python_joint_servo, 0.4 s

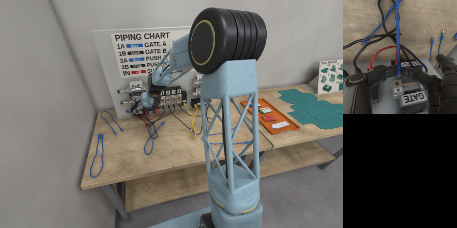R joints 5 24 14 107 9 26 -89, 783 123 158, 39 21 -90, -2 98 22, 6, tips 0 -18 159, 30 94 176, 0 11 160, -30 93 177. Torso joints 468. Base. Head -16 40. Camera 22 179 750, 74 -21 -64, -28 -96 0
arm.servo_j([0.094, 0.417, 0.250, 1.863, 0.152, 0.445, -1.557])
arm.gripper.move(0.006)
arm.move_thumb(0.000, -0.018, 0.159)
arm.move_index(0.030, 0.094, 0.176)
arm.move_middle(0.000, 0.011, 0.160)
arm.move_ring(-0.030, 0.093, 0.177)
torso.move(0.468)
base.move(0.000, 0.000, 0.000)
head.move(-0.281, 0.698)

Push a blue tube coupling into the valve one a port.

arm.servo_j([0.091, 0.476, 0.240, 1.792, 0.159, 0.458, -1.573])
arm.gripper.move(0.000)
arm.move_thumb(0.000, 0.002, 0.146)
arm.move_middle(0.000, -0.016, 0.141)
arm.move_ring(-0.030, 0.094, 0.177)
